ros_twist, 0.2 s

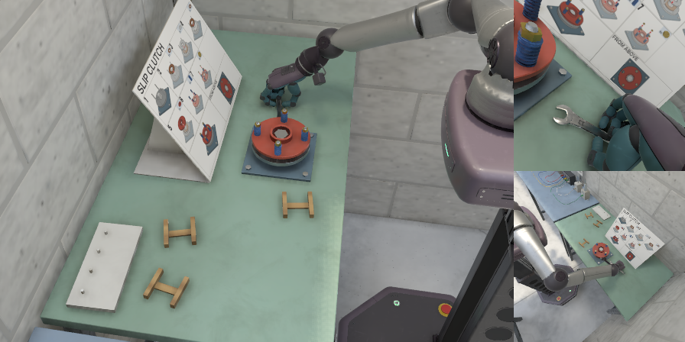R 503 -382 856, 6 1 -100, 99 13 6, 6, tips 18 32 106, 18 63 108, 6 43 73, -10 41 62, -22 40 57. Base. Camera 360 815 1875, 12 -68 -73, -99 -17 0

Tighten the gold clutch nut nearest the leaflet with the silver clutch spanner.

twist: {linear: {x: 0.001, y: 0.006, z: -0.005}, angular: {x: 0.00, y: 0.00, z: 0.00}}
gripper: {position: 0.007}
thumb: {thumb_x: 0.000, thumb_y: 0.000, thumb_z: 0.000}
index: {index_x: 0.000, index_y: 0.000, index_z: 0.000}
middle: {middle_x: 0.000, middle_y: 0.000, middle_z: 0.000}
ring: {ring_x: 0.000, ring_y: 0.000, ring_z: 0.009}
little: {little_x: -0.003, little_y: 0.001, little_z: 0.006}
cmd_vel: {linear: {x: 0.000, y: 0.000}, angular: {z: 0.00}}
